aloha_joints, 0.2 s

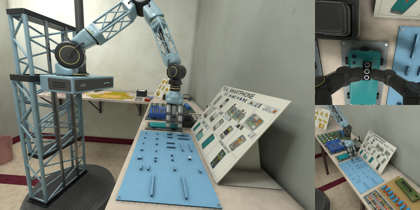R joints -36 44 -30 117 41 30 53, 625 116 40, 1 -2 -100, 23 -97 2, 11, tips 0 -19 158, 30 115 164, 0 15 160, -30 115 164. Torso joints 530. Camera 740 -684 314, -25 94 -22, 96 27 6
[-0.635, 0.771, -0.522, 2.037, 0.722, 0.517, 0.933, 0.07, 0.000, -0.019, 0.158, 0.030, 0.115, 0.164, 0.000, 0.015, 0.160, -0.030, 0.115, 0.164, 0.530]

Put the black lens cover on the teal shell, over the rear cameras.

[-0.677, 0.789, -0.524, 2.020, 0.745, 0.523, 0.959, 0.05, 0.000, -0.018, 0.157, 0.030, 0.115, 0.164, 0.000, 0.013, 0.159, -0.030, 0.116, 0.164, 0.530]
